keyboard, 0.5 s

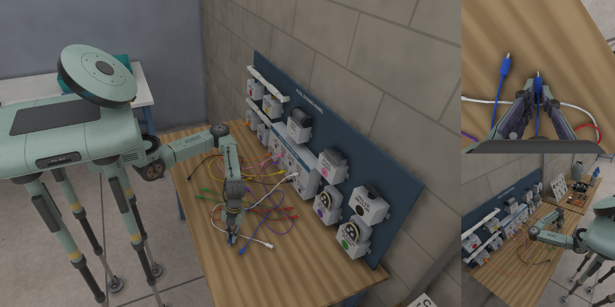R 3 1050 737, -5 99 -17, -95 0 30, 13. Base. Camera 1072, 0 63 77, 100 0 0

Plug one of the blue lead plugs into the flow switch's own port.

> a2 r59 w30 q14 x13
